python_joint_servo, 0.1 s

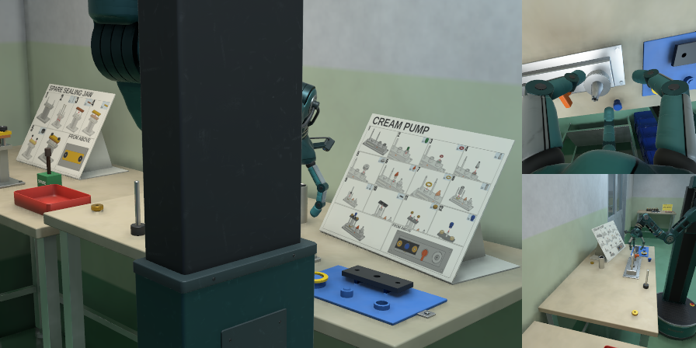R joints 78 31 103 24 -99 152, 221 -456 968, 0 -1 -100, -78 63 0, 79, tips 0 -48 152, 41 24 152, -41 24 152. Torso joints 683. Base. Camera -934 682 1397, 72 -66 -22, -67 -74 0
arm.servo_j([1.364, 0.540, 1.793, 0.421, -1.735, 2.656])
arm.gripper.move(0.079)
arm.move_thumb(0.000, -0.048, 0.152)
arm.move_index(0.041, 0.024, 0.152)
arm.move_middle(-0.041, 0.024, 0.152)
torso.move(0.683)
base.move(0.000, 0.000, 0.000)

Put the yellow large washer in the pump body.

arm.servo_j([1.461, 0.461, 1.919, 0.411, -1.781, 2.686])
arm.gripper.move(0.080)
arm.move_index(0.042, 0.024, 0.152)
arm.move_middle(-0.042, 0.024, 0.152)
